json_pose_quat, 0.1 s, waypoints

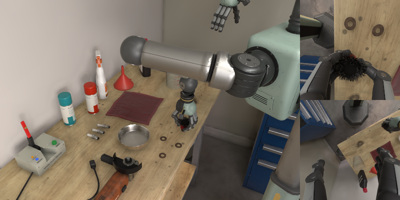R 431 -154 1339, 0 0 -100, 0 100 0, 126, tips 0 -75 145, 23 74 147, 0 74 147, -23 74 147. L 346 169 951, 1 -1 -100, 90 43 0, 34, tips 0 28 144, 23 -7 145, 0 -24 146, -23 -14 146. Camera -301 899 1780, 63 -51 -58, -63 -78 0
{"right": {"position": [0.431, -0.154, 1.339], "rotation": [0.001, -0.001, -1.000, 0.001], "gripper": 0.126, "thumb": [0.000, -0.075, 0.145], "index": [0.023, 0.074, 0.147], "middle": [0.000, 0.074, 0.147], "ring": [-0.023, 0.074, 0.147]}, "left": {"position": [0.346, 0.169, 0.951], "rotation": [0.005, 0.532, 0.847, -0.002], "gripper": 0.034, "thumb": [0.000, 0.028, 0.144], "index": [0.023, -0.007, 0.145], "middle": [0.000, -0.024, 0.146], "ring": [-0.023, -0.014, 0.146]}}

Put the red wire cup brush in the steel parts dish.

{"right": {"position": [0.430, -0.155, 1.339]}, "left": {"position": [0.351, 0.176, 0.983], "rotation": [0.010, 0.536, 0.844, -0.007], "gripper": 0.019, "thumb": [0.000, 0.021, 0.143], "index": [0.023, -0.005, 0.145], "middle": [0.000, -0.018, 0.145], "ring": [-0.023, -0.010, 0.144]}}
